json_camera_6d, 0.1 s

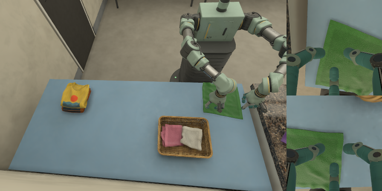R 449 64 999, 7 50 87, -79 -50 35, 37, tips 0 -27 146, 22 13 146, -23 13 146. L 656 63 975, 7 49 87, -80 55 -24, 37, tips 0 27 146, 23 -13 146, -23 -14 147. Base. Camera 1835, -7 -49 -87
{"right": {"position": [0.449, 0.064, 0.999], "rotation": [-0.611, 0.707, -0.355, -0.788, -0.504, 0.353], "gripper": 0.037, "thumb": [0.000, -0.027, 0.146], "index": [0.022, 0.013, 0.146], "middle": [-0.023, 0.013, 0.146]}, "left": {"position": [0.656, 0.063, 0.975], "rotation": [0.599, 0.675, -0.430, -0.797, 0.552, -0.245], "gripper": 0.037, "thumb": [0.000, 0.027, 0.146], "index": [0.023, -0.013, 0.146], "middle": [-0.023, -0.014, 0.147]}, "base": [0.000, 0.000, 0.000]}

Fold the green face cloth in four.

{"right": {"position": [0.452, 0.069, 1.003], "rotation": [-0.612, 0.707, -0.355, -0.788, -0.504, 0.354], "gripper": 0.037, "thumb": [0.000, -0.027, 0.146], "index": [0.023, 0.013, 0.146], "middle": [-0.023, 0.013, 0.146]}, "left": {"position": [0.656, 0.077, 0.975], "rotation": [0.497, 0.735, -0.460, -0.865, 0.462, -0.196], "gripper": 0.038, "thumb": [0.000, 0.027, 0.147], "index": [0.023, -0.014, 0.146], "middle": [-0.023, -0.014, 0.147]}, "base": [0.000, 0.000, 0.000]}
